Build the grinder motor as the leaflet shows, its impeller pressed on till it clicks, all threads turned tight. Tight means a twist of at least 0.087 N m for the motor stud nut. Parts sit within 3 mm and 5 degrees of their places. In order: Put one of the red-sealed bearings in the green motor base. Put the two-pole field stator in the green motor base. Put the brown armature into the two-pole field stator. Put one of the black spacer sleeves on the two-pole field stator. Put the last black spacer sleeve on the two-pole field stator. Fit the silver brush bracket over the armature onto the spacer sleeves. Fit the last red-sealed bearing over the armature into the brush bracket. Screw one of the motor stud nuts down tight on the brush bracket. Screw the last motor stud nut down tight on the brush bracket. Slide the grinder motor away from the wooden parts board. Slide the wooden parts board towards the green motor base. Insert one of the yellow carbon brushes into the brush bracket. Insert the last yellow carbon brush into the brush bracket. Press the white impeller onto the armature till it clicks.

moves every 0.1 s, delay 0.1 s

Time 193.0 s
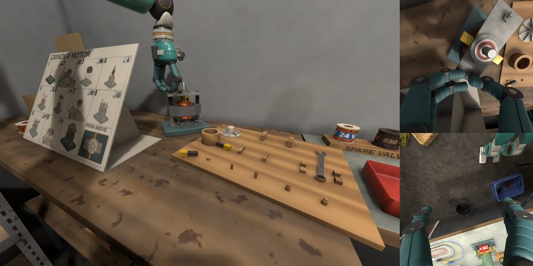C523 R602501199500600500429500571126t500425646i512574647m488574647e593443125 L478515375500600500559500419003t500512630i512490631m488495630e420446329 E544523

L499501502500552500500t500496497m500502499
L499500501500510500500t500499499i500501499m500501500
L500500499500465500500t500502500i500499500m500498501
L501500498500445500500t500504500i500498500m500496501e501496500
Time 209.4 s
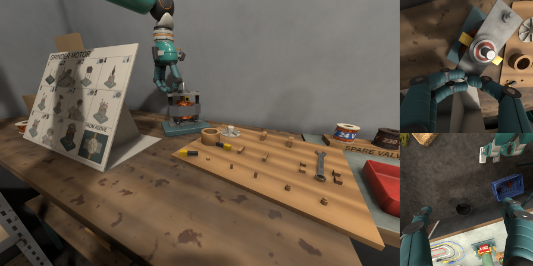C523 R602501199500600500429500571126t500425646i512574647m488574647e593443125 L478516375500600500549500413001t500511630i512489631m488496630e420446329 E544523

L498500503500551500500i500504498
L499500501500510500500t500499499i500501499m500501500
L500500499500465500500t500501500i500499500m500498501
L501500498500444500500t500502500i500497500m500496501
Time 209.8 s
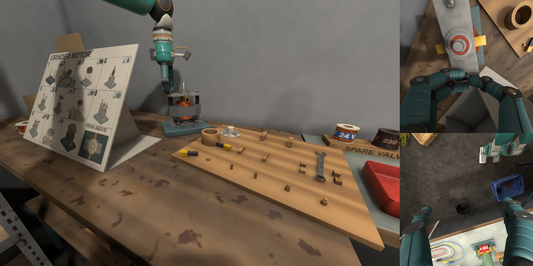C523 R602501199500600500429500571126t500425646i512574647m488574647e593443125 L477516376500600500525500403000t500511630i512490631m488497629e419447329 E544523

L502501498500441500500t500503500i500496501m500495501
L503501498500441500500i500498500e502495500
L503500499500449500500t500498499i500505499m500502500
L501500500500491500500t500498499m500503500
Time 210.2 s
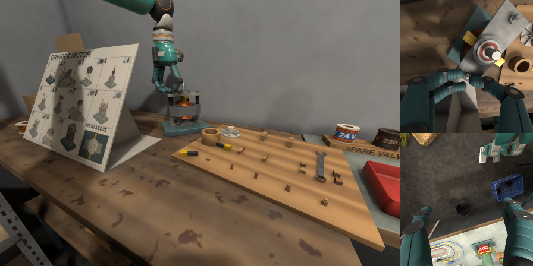C523 R602501199500600500429500571126t500425646i512574647m488574647e593443125 L478516375500600500593500464006t500513630i512488631m488493630e420445329 E544523

L498500501500535500500i500505500
L498500501500555500500i500501500m500499500
L498500502500558500500t500497499i500502499m500500499
L499500502500559500500t500495498i500503497m500502499
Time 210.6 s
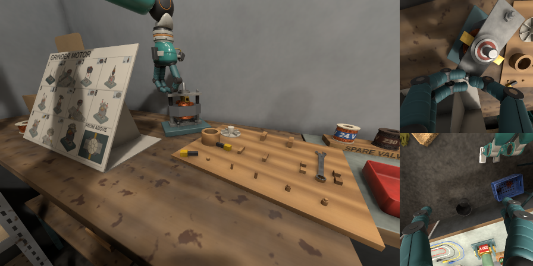C523 R602501199500600500429500571126t500425646i512574647m488574647e593443125 L478516375500600500559500419003t500512629i512490632m488495630e420447329 E544523

L499500502500555500500t500494497i500505496m500503498
L499500502500535500500i500505497e501498500
L500500501500512500500i500506497m500502499
hold
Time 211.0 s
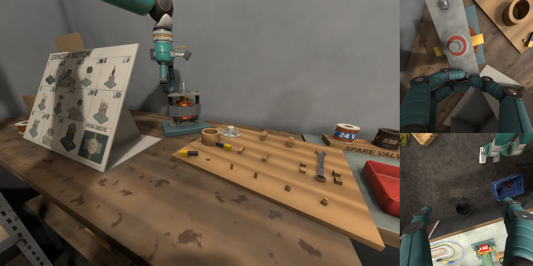C523 R602501199500600500429500571126t500425646i512574647m488574647e593443125 L477516376500600500498500400000t500511629i512490631m488497628e420447329 E544523

hold
L500500499500475500500t500498499i500503499
L501500498500450500500t500500501i500501500m500499500
L501500498500442500500t500502500i500498500m500498500
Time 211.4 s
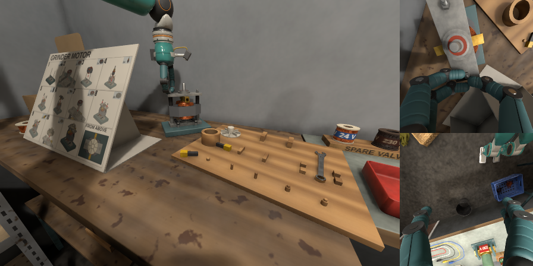C523 R602501199500600500429500571126t500425646i512574647m488574647e593443125 L478516375500600500535500406000t500511630i512490631m488498628e420447329 E544523

L502501498500441500500t500503500i500497500m500496500
L502501499500441500500e501497500
L502500499500449500500t500494500i500505500m500500503
L501499499500490500500t500494500
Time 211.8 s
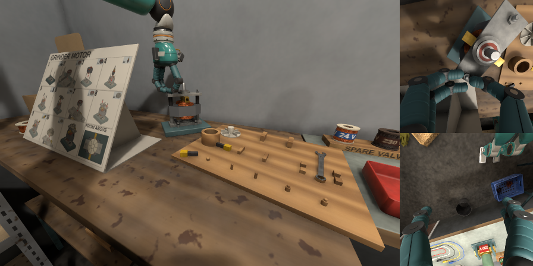C523 R602501199500600500429500571126t500425646i512574647m488574647e593443125 L478516375500600500590500457005t500513630i512488631m488495628e420446329 E544523

L498500501500535500500t500499500m500501502
L497501502500556500500t500499498i500502498
L497501502500559500500t500496497i500503497m500501498e499500500
L499500502500559500500t500493497i500504497m500502498
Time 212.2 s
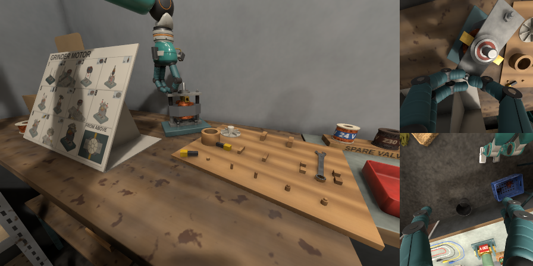C523 R602501199500600500429500571126t500425646i512574647m488574647e593443125 L478516375500600500558500419001t500511630i512490632m488496631e419446329 E544523

L499500502500550500500t500495497i500504498
L499500501500509500500t500499499i500502499m500500501
L500500499500465500500t500502500i500501500m500498502
L501500498500445500500t500504500i500498500m500496501e500495499
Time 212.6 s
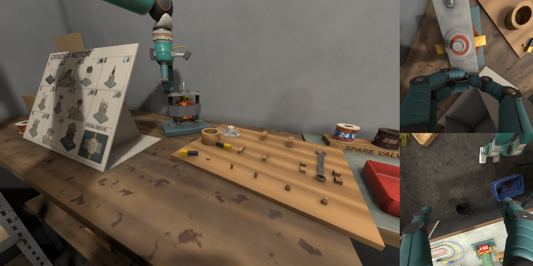C523 R602501199500600500429500571126t500425646i512574647m488574647e593443125 L477516376500600500525500403000t500511630i512490631m488497630e419447329 E544523

L502501498500441500500t500504500i500496500m500495501
L503500499500442500500m500496500
L502500499499449500500t500494499i500506499m500502500
L501500500500490500500i500506500
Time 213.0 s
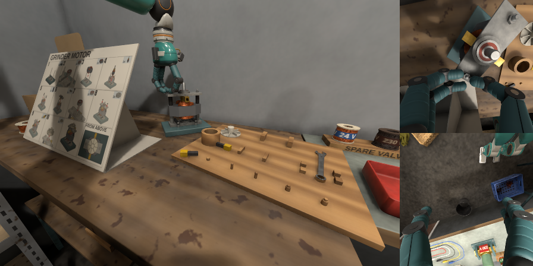C523 R602501199500600500429500571126t500425646i512574647m488574647e593443125 L478516375500600500593500464006t500514630i512487631m488493631e420446329 E544523

L499500500500535500500
L497500501500555500500t500499500i500501499m500500499
L497501502500559500500t500498498i500504497m500501499e499500500
L498501503500559500500t500496497i500505496m500502498
